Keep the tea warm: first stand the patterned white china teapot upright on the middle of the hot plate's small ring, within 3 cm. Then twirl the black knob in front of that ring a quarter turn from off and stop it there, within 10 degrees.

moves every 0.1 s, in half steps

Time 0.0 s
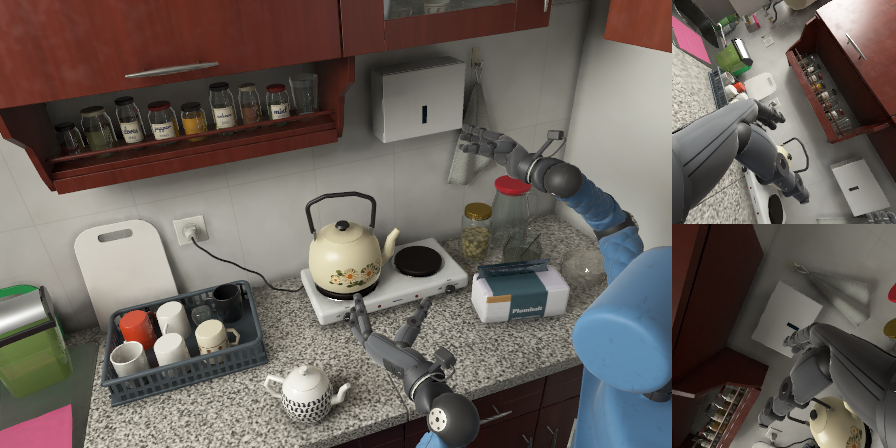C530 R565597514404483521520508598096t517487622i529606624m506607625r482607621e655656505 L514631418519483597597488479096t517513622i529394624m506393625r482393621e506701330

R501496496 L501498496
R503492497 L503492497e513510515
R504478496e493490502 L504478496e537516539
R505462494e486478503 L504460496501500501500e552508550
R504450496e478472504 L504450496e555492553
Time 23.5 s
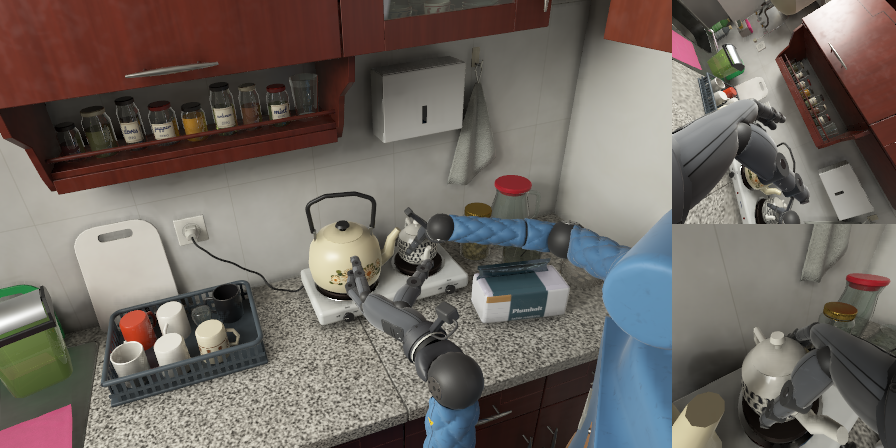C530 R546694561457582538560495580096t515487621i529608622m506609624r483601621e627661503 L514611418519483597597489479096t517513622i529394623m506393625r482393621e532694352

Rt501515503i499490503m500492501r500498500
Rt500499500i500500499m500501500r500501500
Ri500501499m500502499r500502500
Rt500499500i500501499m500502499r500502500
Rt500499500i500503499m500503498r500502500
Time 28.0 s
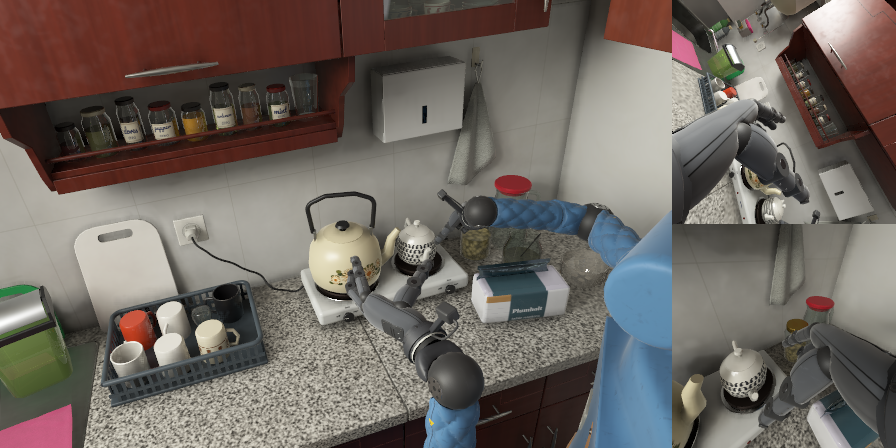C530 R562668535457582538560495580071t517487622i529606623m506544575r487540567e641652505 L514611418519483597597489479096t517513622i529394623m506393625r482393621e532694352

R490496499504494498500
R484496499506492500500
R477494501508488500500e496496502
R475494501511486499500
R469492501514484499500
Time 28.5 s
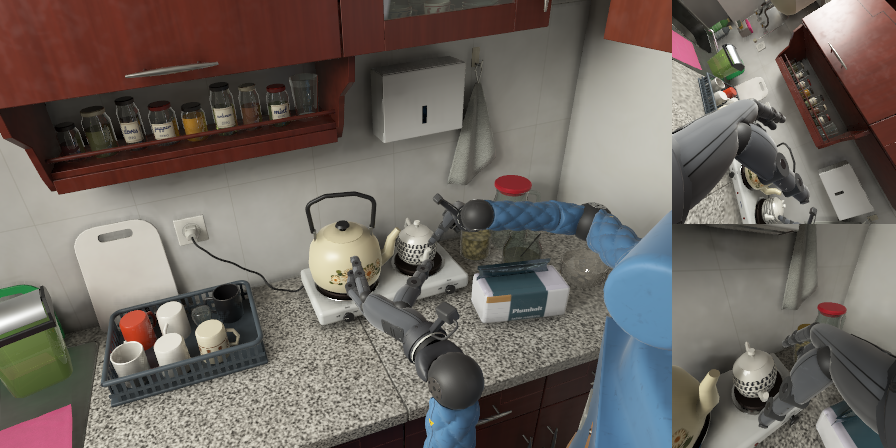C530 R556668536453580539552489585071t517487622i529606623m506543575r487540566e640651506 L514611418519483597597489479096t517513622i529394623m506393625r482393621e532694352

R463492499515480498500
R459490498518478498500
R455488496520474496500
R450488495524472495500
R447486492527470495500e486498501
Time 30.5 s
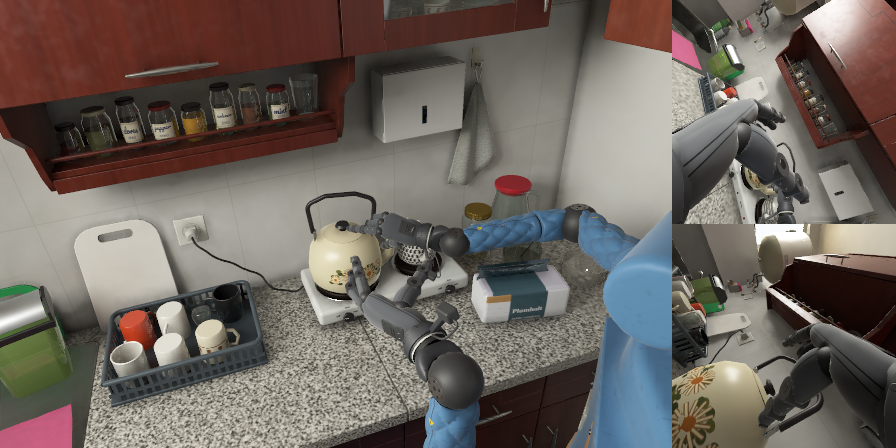C530 R508661522435542563432431475071t517487622i529606623m506543575r487540566e634652506 L514611418519483597597489479096t517513622i529394623m506393625r482393621e532694352

R512508505567470472500e518496501
R516508509568470473500e521494500
R522508512570470474500e523498499
R527510509570468477500
R531510507571464478500
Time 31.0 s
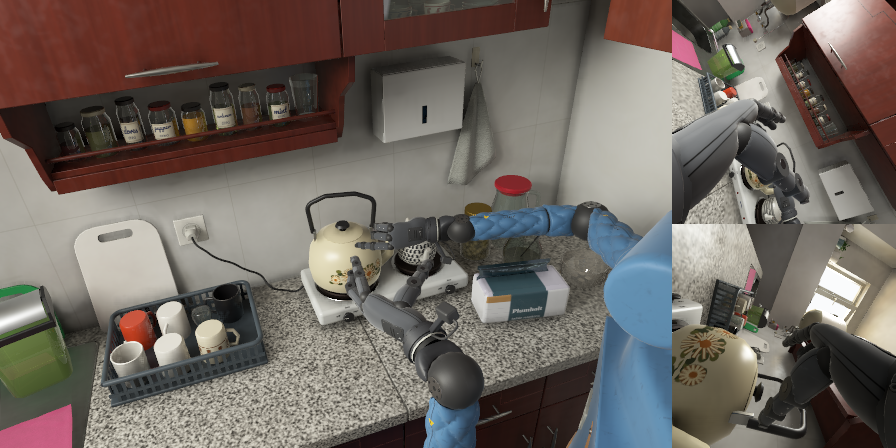C530 R512663525424517562436484425071t517487622i529606623m506543575r487540566e641650506 L514611418519483597597489479096t517513622i529394623m506393625r482393621e532694352

R534510504571462478500
R538508497570460483500
R539504487569456487500
R540498480567450488500
R538488470568446491500
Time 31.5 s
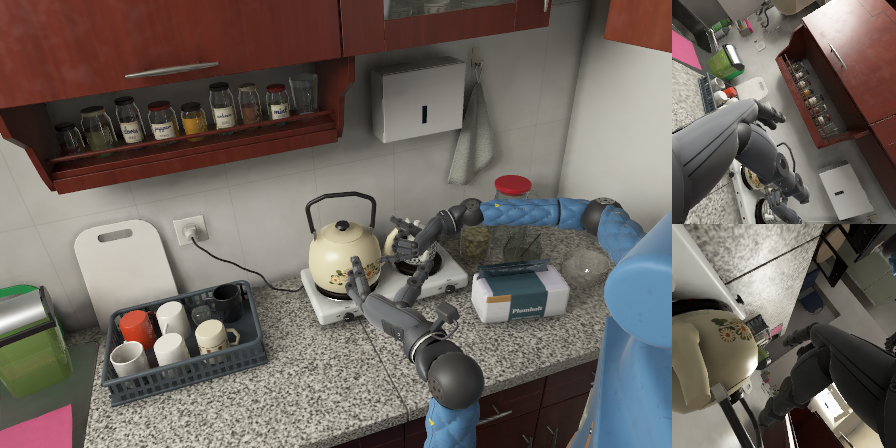C530 R522665522405497530472548417071t517487622i529606623m506543575r487540566e647648505 L514611418519483597597489479096t517513622i529394623m506393625r482393621e532694352

R539482460566442496500e504482501
R542476451565438500500
R544470446562434503500
R547468440561430504500
R550468437560428506500
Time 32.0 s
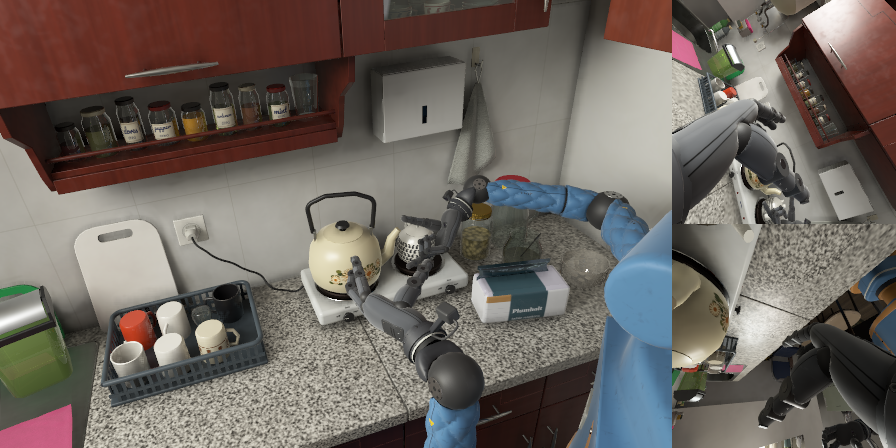C530 R534660508406497467511590458071t517487622i529606623m506543575r487540566e648644505 L514611418519483597597489479096t517513622i529394623m506393625r482393621e532694352

R552474434558426504500
R552482437555424499500e478484504
R545498441555426490500e462476506
R530526446555432475500e441478506
R502554456552452458500e412480504
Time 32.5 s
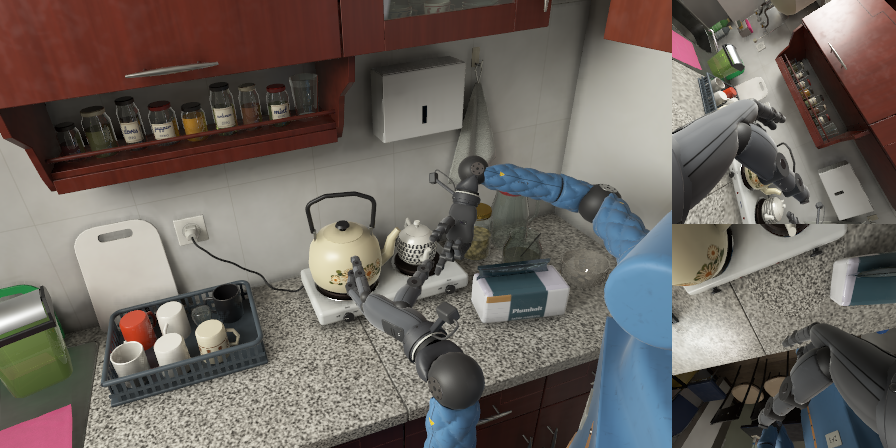C530 R548661491448533421526594523071t517487622i529606623m506543575r487540566e641639506 L514611418519482597597489479096t517513622i529394623m506393625r482393621e532694352

R476568467547478454500e405476500
R462570476545496460500e403474493
R462562485547506467500e413472488
R466554493548512474500e420470484
R470546503550514478500e426472481
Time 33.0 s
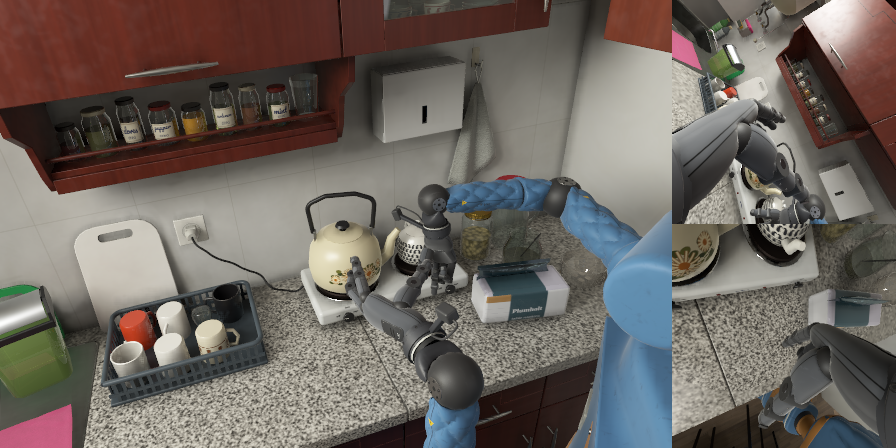C530 R541681488473579444554560559071t517487622i529606623m506543575r487540566e618632504 L514611418519483597597489479096t517513622i529394623m506393625r482393621e532694352

R472532510550512484500e430468476 Le500500500
R474524514552510488500e434464472
R477514519553510492500e438468470
R481504523554510495500e446470470
R487500526551508498500e450468468
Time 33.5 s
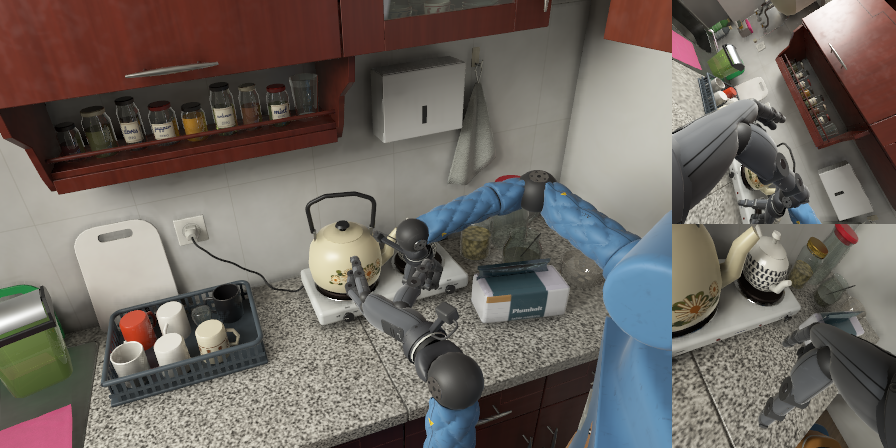C530 R534688495480598491566520572071t517487622i529606623m506543575r487540566e601623497 L514611418519482597597489479096t517513622i529394623m506393625r482393621e532694353

R490494529548506498500e453472468
R496490529545506498500e458478469
R504490531541508497500e465484473
R511492532538508494500e469486474
R516492530535508494500e472490477
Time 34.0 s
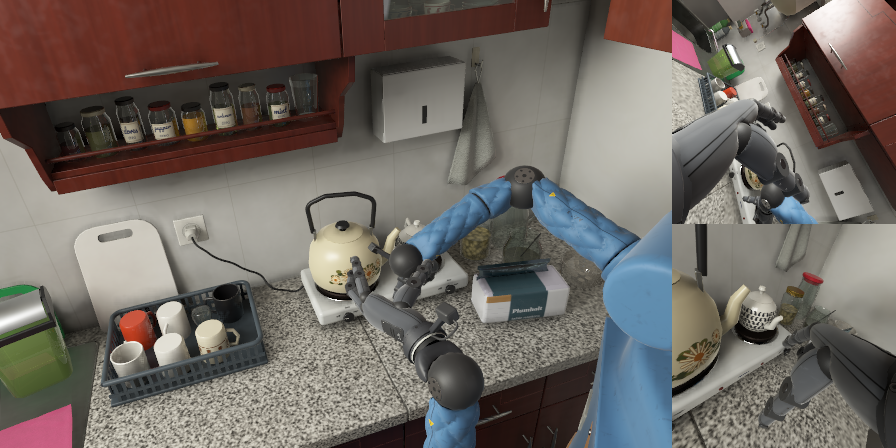C530 R533687506484593533571488570071t517487622i529606623m506543575r487540566e592616490 L514611418519482597597489479096t517513622i529394623m506393625r482393621e532694353

R521492527534508493500e475494480
R527492527531510493500e477496481
R528494526527510492500e481500485
R528494523524510492500e485504489
R528494520521508492500e487504491
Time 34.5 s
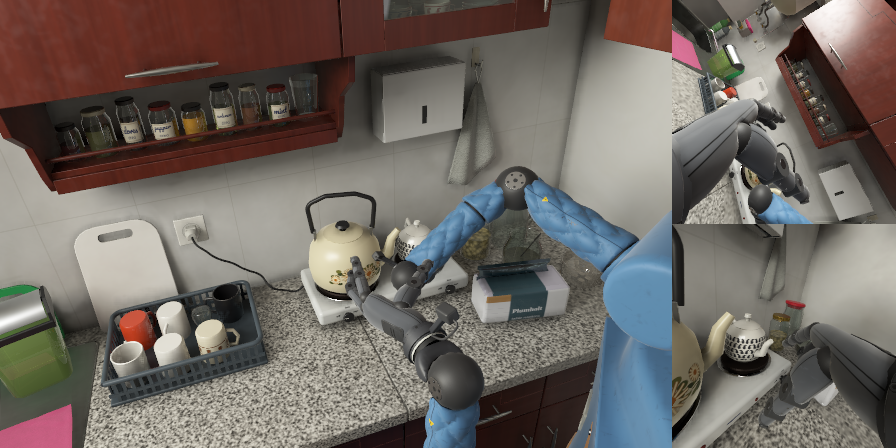C530 R539685514493582556574467558071t517487622i529606623m506543575r487540566e587615486 L514611418519482597597489479096t517513622i529394623m506393625r482393621e532694353

R528494517518508492500e488504492
R525492514517508494500e488504492
R522494512514506494500e490504493
R517494508513504495500
R513494506510504495500
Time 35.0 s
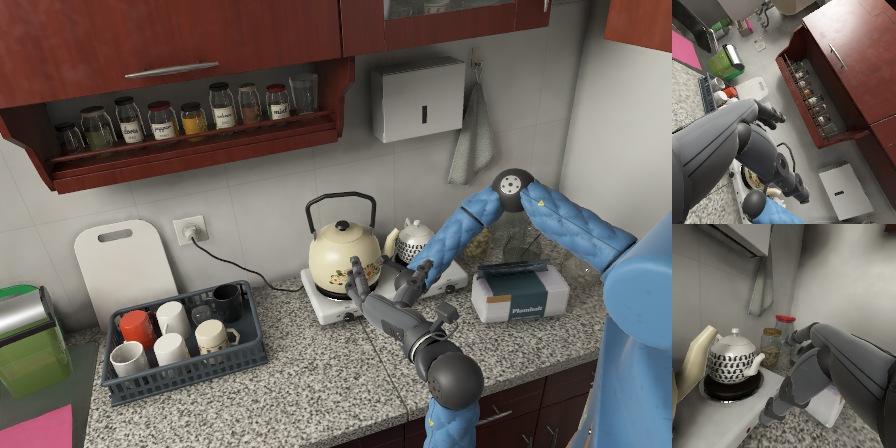C530 R547684519502572570575453546071t517487622i529606623m506543575r487540566e585615484 L514611418519482597597489479096t517513622i529394623m506393625r482393621e532694352

R510496504506502497500
R507496501504502498500
hold
hold
R513508498499506504500t500501500i500496501
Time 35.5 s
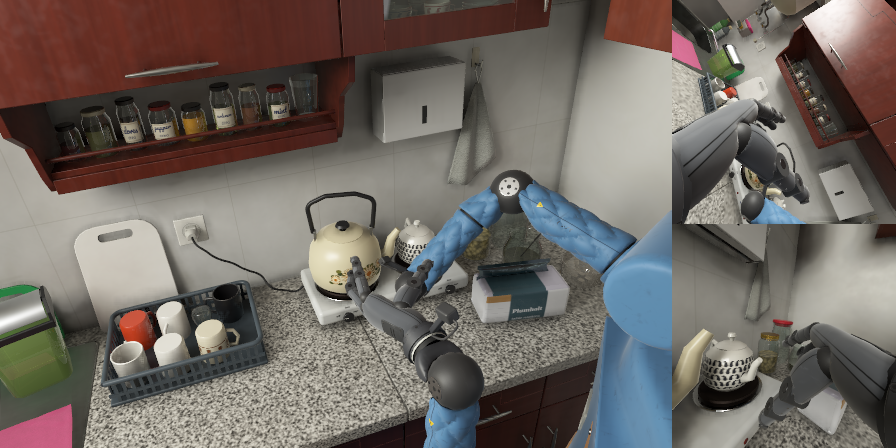C530 R548684520505569572575450543071t517487622i529606623m506543575r487540566e584616484 L514611418519483597597489479096t517513622i529394623m506393625r482393621e532694352

R521524498498516509500t500506502i499488502
R530536497496522510500t500512502i499484502
R534540496496524513500t500514501i499487500
R535542497495526514500t500511500i499490500
R537542498495526514500t500509499i499490499
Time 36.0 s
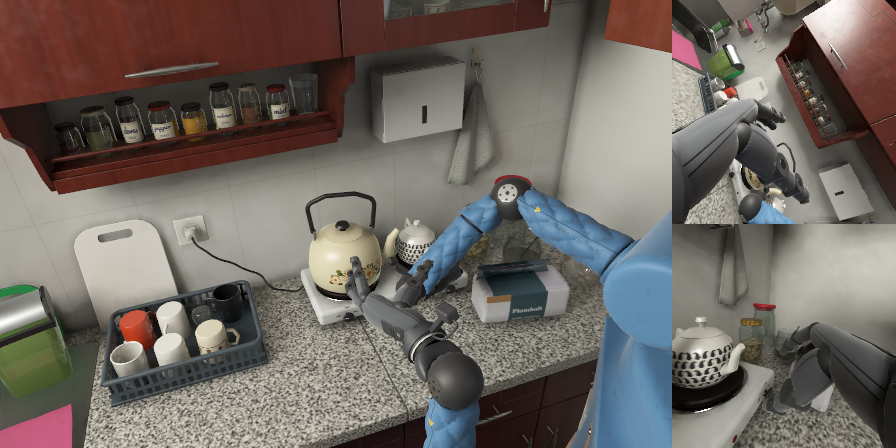C530 R556694520511573568587460528047t517502624i527587625m506543575r487540566e586623488 L514611418519483597597489479096t517513622i529394623m506393625r482393621e532694352

R534542501496524513500t500511500i500495500
R530540506498518509500t500506500i500495500
R520534510499510504500t500504500i500496500
R513528512499504501500t500502500
R512524514499502501500t500502500
